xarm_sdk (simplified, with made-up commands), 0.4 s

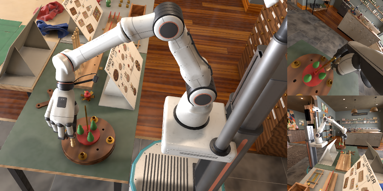R 570 187 146, -3 0 -100, -1 100 0, 0, tips 24 60 175, 31 83 176, 5 79 172, -14 57 93, -31 56 85. Base. Camera 286 770 1059, 1 -68 -74, -99 -10 9
arm.set_servo_cartesian([569.9, 186.6, 146.4, -179.8, -1.8, -179.4])
arm.set_gripper_position(0)
arm.move_thumb(24.0, 59.8, 174.7)
arm.move_index(31.2, 82.9, 175.6)
arm.move_middle(4.9, 78.6, 171.8)
arm.move_ring(-13.5, 56.6, 93.3)
arm.move_little(-30.5, 55.6, 84.8)
base.move(0.0, 0.0, 0.0)

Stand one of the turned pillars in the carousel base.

arm.set_servo_cartesian([570.0, 186.8, 138.6, -179.8, -1.8, -179.4])
arm.move_thumb(23.7, 69.4, 171.4)
arm.move_index(29.9, 78.4, 173.9)
arm.move_middle(5.9, 75.0, 170.7)
arm.move_ring(-13.6, 56.6, 93.3)
arm.move_little(-30.1, 54.9, 84.0)
base.move(0.2, 0.0, 0.0)
